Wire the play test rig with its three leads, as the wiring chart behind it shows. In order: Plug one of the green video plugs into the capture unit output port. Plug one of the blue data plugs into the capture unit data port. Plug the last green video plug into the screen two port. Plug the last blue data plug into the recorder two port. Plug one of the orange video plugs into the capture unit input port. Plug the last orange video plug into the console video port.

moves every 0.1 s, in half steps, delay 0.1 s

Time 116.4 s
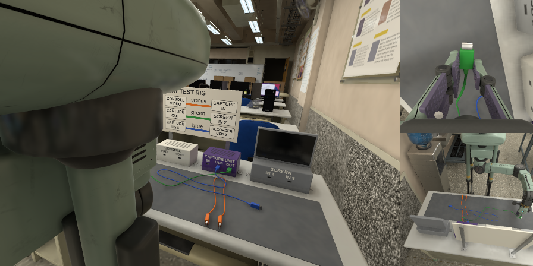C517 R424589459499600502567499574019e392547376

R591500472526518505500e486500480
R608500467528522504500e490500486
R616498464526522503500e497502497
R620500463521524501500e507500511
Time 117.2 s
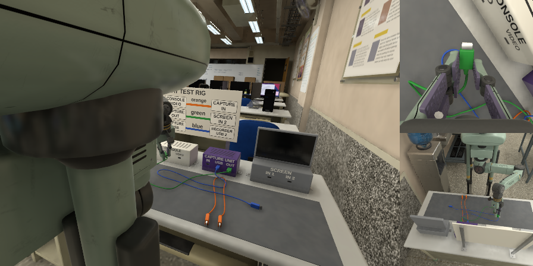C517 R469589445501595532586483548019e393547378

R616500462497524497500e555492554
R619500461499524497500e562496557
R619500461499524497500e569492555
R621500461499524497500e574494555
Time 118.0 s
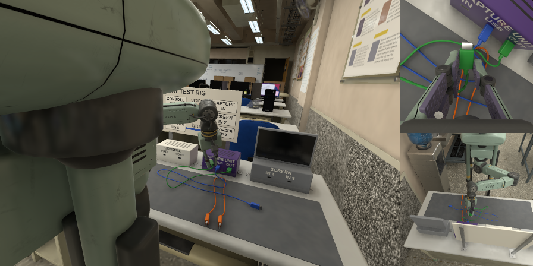C517 R522589427515595527597481514019e423543401

R619500461501524496500e597494532
R618500463501524498500e601496527
R619500461498524499500e609498521
R619500461496524500500e614498514
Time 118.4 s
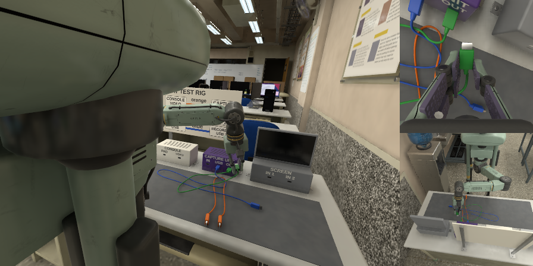C517 R547589418520595524598480496019e445542409

R619500461491524507500e626498506
R617502460488524515500e641498494
R615510459484522522500e650502481
R607520463483522524500e650510468
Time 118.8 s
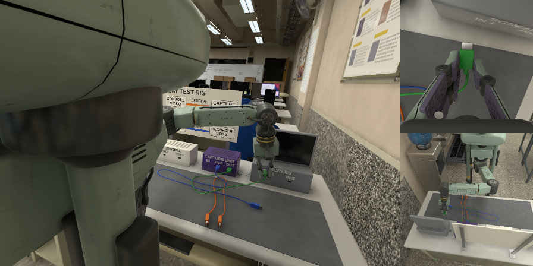C517 R574590409518597514597485480019e474542410

R588532470486518520500e628518464
R562542482493512514500e590522469
R539540497497508508500
R519530511499502502500
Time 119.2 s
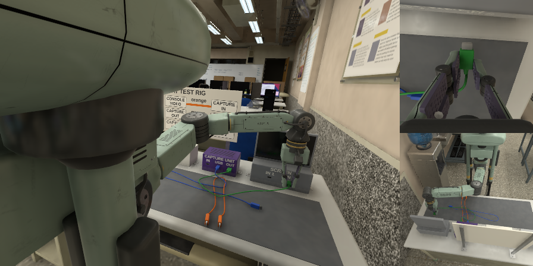C517 R594597402502600502594499467019e504546401

R508518518500500500500
R506506519500500500500
R503500514
R502500507
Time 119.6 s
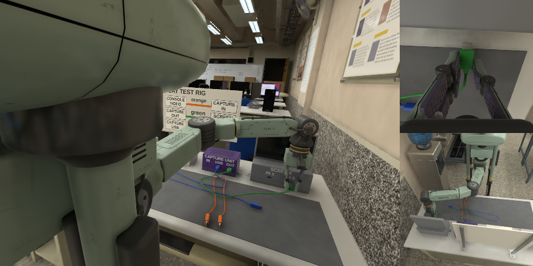C517 R596600406501600501594499467019e506548400

hold
hold
hold
R504498508
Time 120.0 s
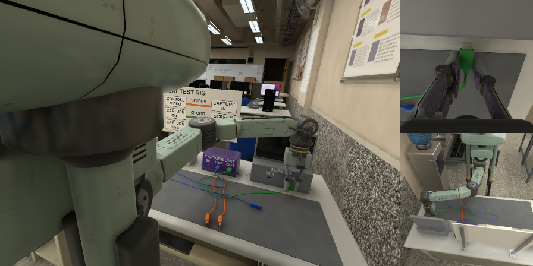C517 R596601406501600501594499467019e506548400

R505498515501502503500
R504500512
R503500510
R504500508
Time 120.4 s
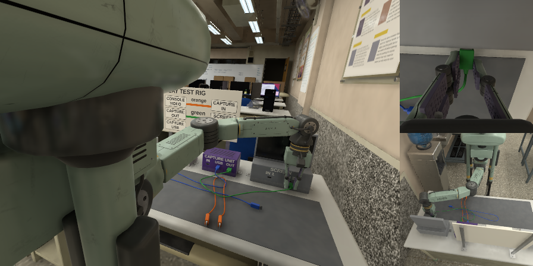C517 R597600409500600502594501466019e507548399

R504500508
R504500508
R503500510
R504502512
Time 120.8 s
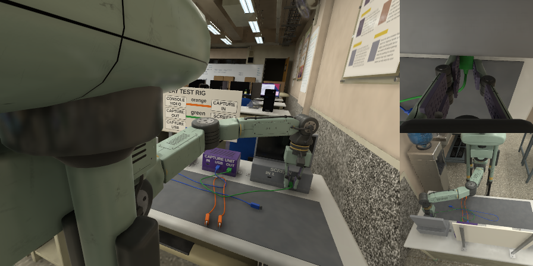C517 R598600410500600502594501466019e508548399

R505502515
R508502520
R508502520
R506502517
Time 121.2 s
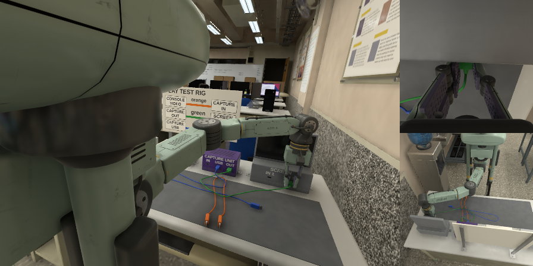C517 R599600412499600501594501466019e510549398

R505502515
R505502510
R502502505
R501502503
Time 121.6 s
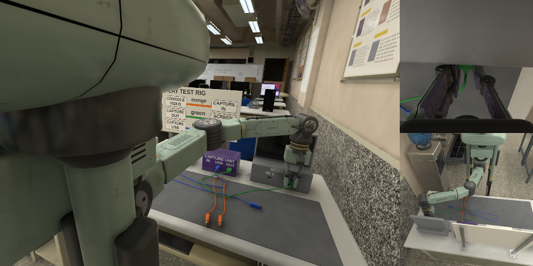C517 R599600412499600501594501466019e511549398

R498502499
hold
hold
R500502500500500500513
